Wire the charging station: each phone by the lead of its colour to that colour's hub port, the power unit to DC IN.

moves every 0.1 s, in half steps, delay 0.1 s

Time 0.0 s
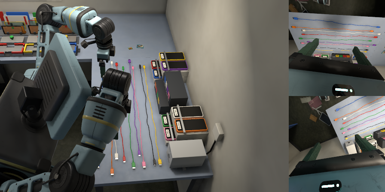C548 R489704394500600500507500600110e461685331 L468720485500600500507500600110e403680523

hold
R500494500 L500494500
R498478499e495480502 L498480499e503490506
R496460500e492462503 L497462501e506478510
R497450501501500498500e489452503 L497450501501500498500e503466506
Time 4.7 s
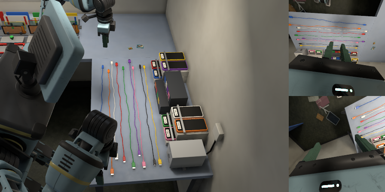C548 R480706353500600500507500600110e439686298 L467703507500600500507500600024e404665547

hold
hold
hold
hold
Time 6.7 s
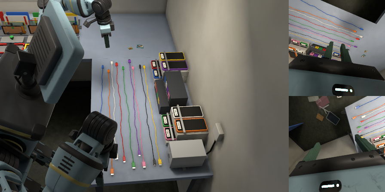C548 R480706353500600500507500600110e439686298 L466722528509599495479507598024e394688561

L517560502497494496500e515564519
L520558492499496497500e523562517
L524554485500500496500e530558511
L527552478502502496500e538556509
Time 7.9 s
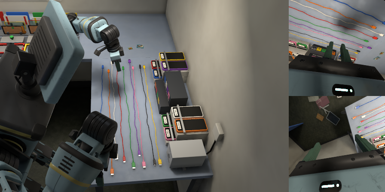C548 R480706353500600500507500600110e439685298 L482749515520598499484505599024e415717565

L517506475505506494500e531502493
L513502480505504494500e523498494
L509504487505504496500e515498497
L506502492
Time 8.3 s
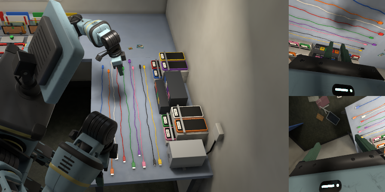C548 R480706353500600500507500600110e438685298 L486750510525597502488501599024e422717564

L503500495
hold
hold
hold
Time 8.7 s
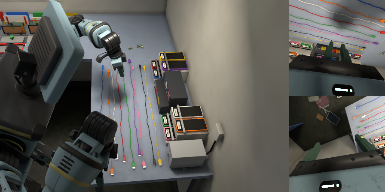C548 R480706353500600500507500600110e438685298 L486751509525597503489500599024e423717564

L498506486501506498500
L499512463501514498500
L498520431500526500500
L499528402500538500500
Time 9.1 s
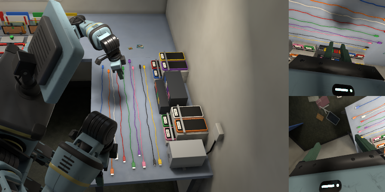C548 R480706353500600500507500600110e438685298 L486753501526597500499500600024e428719562

L498534384500548500500e582512464
L496538378500550500500
L495536376500552500500
L495538376500552500500
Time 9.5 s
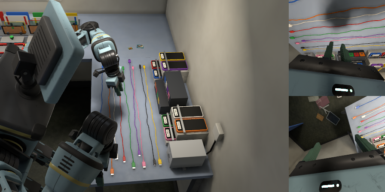C548 R480706353500600500507500600110e438685298 L485761475525597491535499594024e447723552

L497538376500550500500
L497538376500550500497e584526413
L495538376499552502500e576524411
L495536376500552500500e568524405
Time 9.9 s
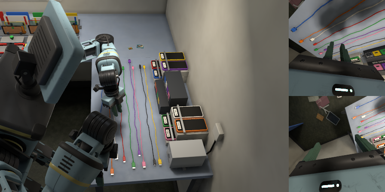C548 R480706353500600500507500600110e438685298 L484769448519597483568499574021e466729534

L495536376498550499500e559526400
L497536376498550499500
L494540377499552502500
L495538380500550500500
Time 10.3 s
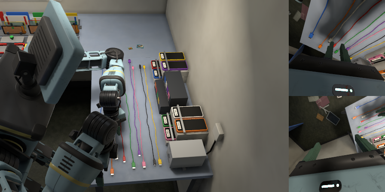C548 R480706353500600500507500600110e438685298 L482777422511597477590500543021e477734511

L496536387498548499500
L496534399498542499500e515512411
L499526420498528499500
L499516445500516500500
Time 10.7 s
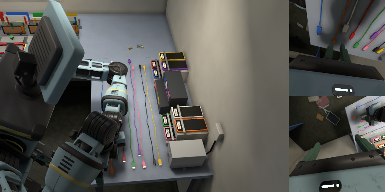C548 R480706353500600500507500600110e438685298 L481784400504597475599499514021e481737491

L500510470
L502508488
hold
hold
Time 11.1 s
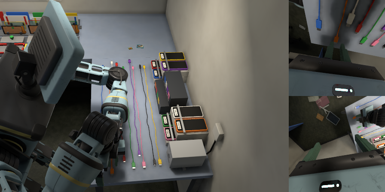C548 R480706353500600500507500600110e438685298 L481786396503597475599500511021e481738487

hold
L499500497
L498502495
L498504490497502501500
L498506487
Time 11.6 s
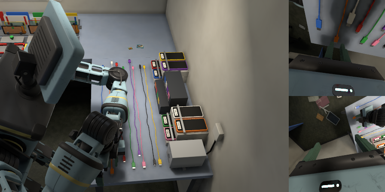C548 R480706353500600500507500600110e438685298 L481786395503597475599500511021e481739486

L497504489
L499506493
L499508497
L500512500
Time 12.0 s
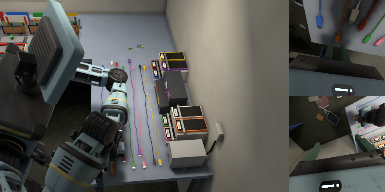C548 R480706353500600500507500600110e438685298 L481787393503596474599500510021e480740485

L500512500
L500512500
L500512500
L500512500
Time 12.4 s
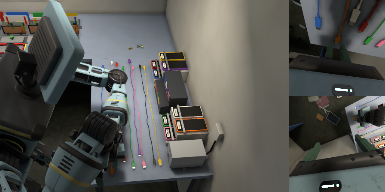C548 R480706353500600500507500600110e438685298 L481790393503596474599500510021e480741485

L500512500
L500510500
L500510500
L500512500
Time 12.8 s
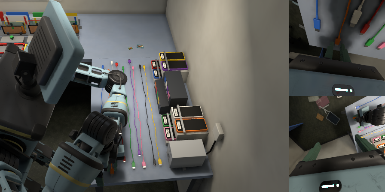C548 R480706353500600500507500600110e438685298 L481792393503596474599500510021e480742485

L500512500
L500512500
L500512500
L500512500
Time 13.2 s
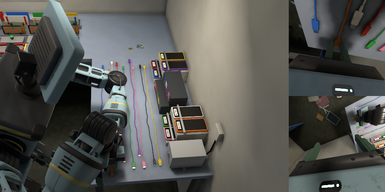C548 R480706353500600500507500600110e438685298 L481795393503596474599500511021e479744485

L500510500
L500510500
L500512500
L500500500
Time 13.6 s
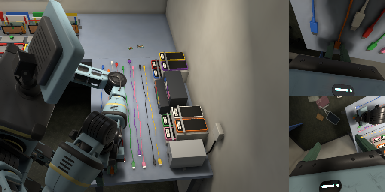C548 R480706353500600500507500600110e438685298 L481797393503596474599500511021e479745485

hold
hold
hold
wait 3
L498500504
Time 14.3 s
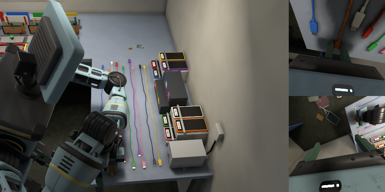C548 R480706353500600500507500600110e438685298 L481797393503596474599500511021e479745485

L499500506500500500479
hold
hold
hold
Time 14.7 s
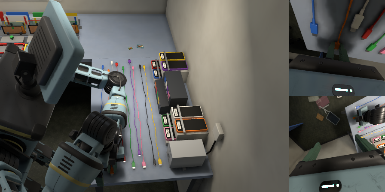C548 R480706353500600500507500600110e438685298 L480797394503596474599500510015e479745486

L499498502
L501486507
L505468516500496500500
L513446536500484500500
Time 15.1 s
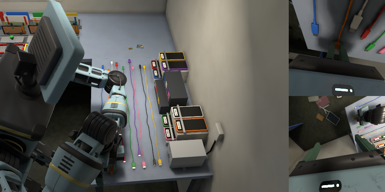C548 R480706353500600500507500600110e438685298 L481794395503596474599500512015e479743487

L519434562500474500500
L525444590500466500500
L531460609500462500500
L535478620502460501500e476482607
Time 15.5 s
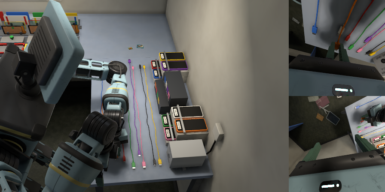C548 R480706353500600500507500600110e438685298 L486782413510596475594500535015e478738504

L535488622502460501500e467482607
L534492621500460500500e458486602
L535492622500460500500e451488598
L535494622502460501500e446486591
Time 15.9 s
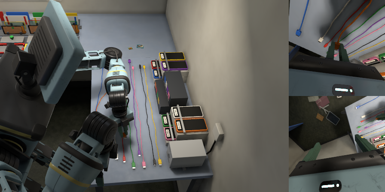C548 R480706353500600500507500600110e438686298 L494780439516596479579500561015e469735526

L534494624502460501500
L535492622500460500500
L534494621500460500500
L535492622502458501500
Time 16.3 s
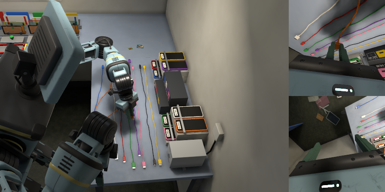C548 R480706353500600500507500600110e438685298 L502778466522596484557500582015e456732544

L534492624502460501500
L534492624500460500500e445474546
L534492624501460498500
L534490624501460498500
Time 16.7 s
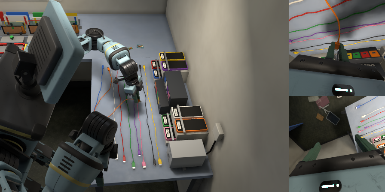C548 R480706353500600500507500600110e438686298 L510776492525597492530500595015e444728554

L535494622500460500500
L538504617500460500500
L539518606502462501500
L536538578502468501500
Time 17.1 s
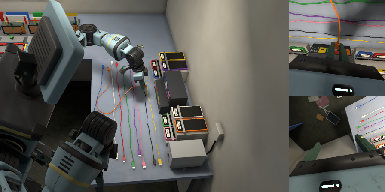C548 R480706353500600500507500600110e438685298 L518777517526597499501501600015e437727558

L533552549503476499500
L523548525501486498500
L514536512500494500500
L509520505
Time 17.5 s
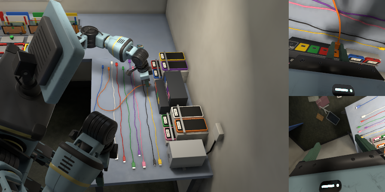C548 R480706353500600500507500600110e438685298 L523787525526597503489500599015e439730556

L506510501
hold
hold
hold
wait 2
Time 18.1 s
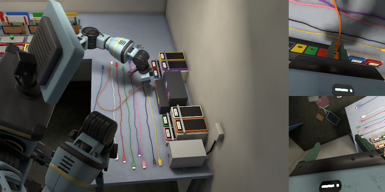C548 R480706353500600500507500600110e438685298 L524788525525597503489500599015e440730556

L509498500501500498500
L517498502
L517500502501500498500
L512500502
L511500501e506494497
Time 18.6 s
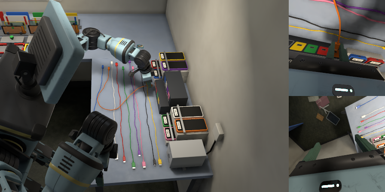C548 R480706353500600500507500600110e438685298 L527788525527596503489500599015e442731555

L511500501
L515500501
L519500503499500497500
L523498503500500496500
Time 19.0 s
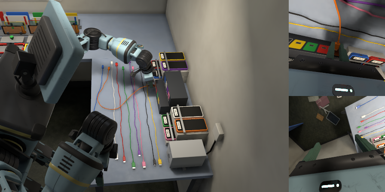C548 R480706353500600500507500600110e438685298 L529788525526596503489500599015e444731553

L525498504502498492500
L525500504
hold
L506498501499500497500
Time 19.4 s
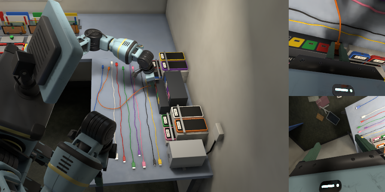C548 R480705353500600500507500600110e438685298 L531788526527596504488499599015e445731552

L497498501499500502500
L496496500
hold
hold
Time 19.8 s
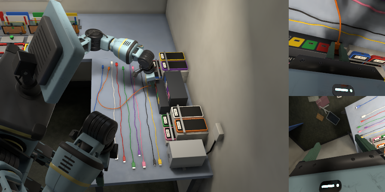C548 R481706353500600500507500600110e438685298 L531788526526596503489500599015e445731553

L498498499
hold
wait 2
L497498501500500500510
L497498501500500500507
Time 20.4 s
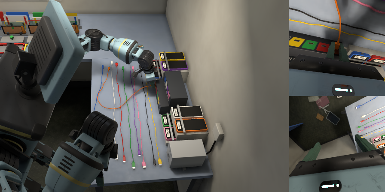C548 R480706353500600500507500600110e438685298 L531788526527596503489500599015e445731553

hold
hold
hold
L496488498
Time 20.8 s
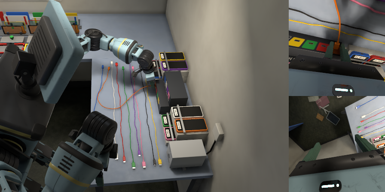C548 R480706353500600500507500600110e438685298 L531788526527596503489500599022e444731553

L494472499500498500500
L488454501500484500500
L483444507499466502500
L479448523500454500500
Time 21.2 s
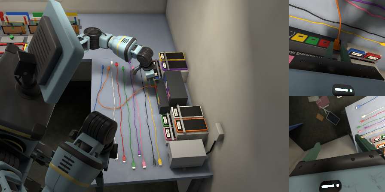C548 R480706353500600500507500600110e438685298 L528779526526596506476500597022e443728554

L476464542500450500500
L474484554500448500500
L477498562500448500500
L478506563500448500500
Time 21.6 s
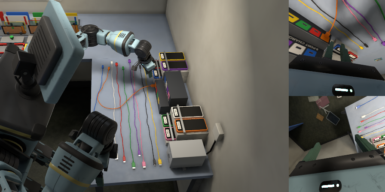C548 R480706353500600500507500600110e438685298 L523774537522596515442500581022e439726557

L480506564499448502495
L480506564499448502500
L480506564500448500500
L478508563500448500500e487492507
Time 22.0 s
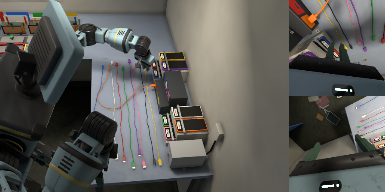C548 R480706353500600500507500600110e438685298 L519776551514597522415500553017e436726558

L479512561500450500500
L479514561500450500500
L480520560500448500500
L482526556502450501500
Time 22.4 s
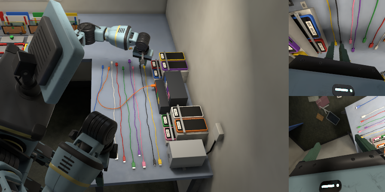C548 R480706353500600500507500600110e438685298 L515779564505597525401500517017e435726559

L484528548502456501500
L486526540501466498500
L489524535501478498500
L492518525500490500500
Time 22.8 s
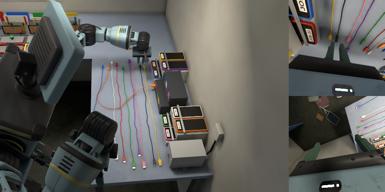C548 R480706353500600500507500600110e438685298 L512784573498597526400500492017e436727558

L496512512
hold
L500502500
hold
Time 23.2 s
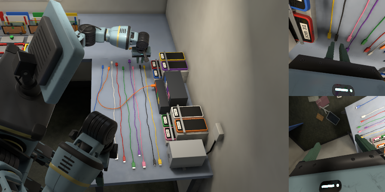C548 R480706353500600500507500600110e438685298 L511787575497597526401500489017e435728558

hold
hold
hold
L503500499
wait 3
L501524498500500500503
L504546497
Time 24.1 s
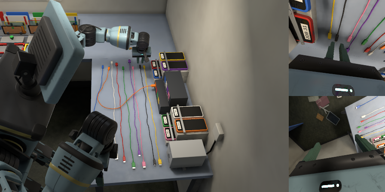C548 R480706353500600500507500600110e438685298 L512787575498597525401500489017e436729558

L504550497502500501500
L500538500
L500524500
L500512500500500500480
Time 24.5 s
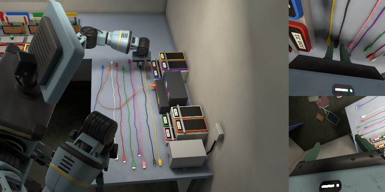C548 R480706353500600500507500600110e438685298 L512796574497596526401500489020e437732557

L500504500
hold
hold
L500498500
L500484500
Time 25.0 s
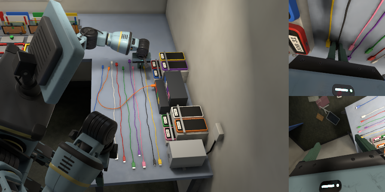C548 R480706353500600500507500600110e438685298 L512797574497596526401500489010e437732557

L501462498498506499500
L502432492498520499500e483470511
L501414480500532500500
L505418451500542500500
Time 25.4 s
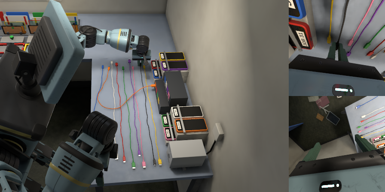C548 R480705353500600500507500600110e438685298 L512787573500597526400501499010e434727559

L509438419499548502500
L513464396499548502500
L515488386500548500500
L515500381500550500500
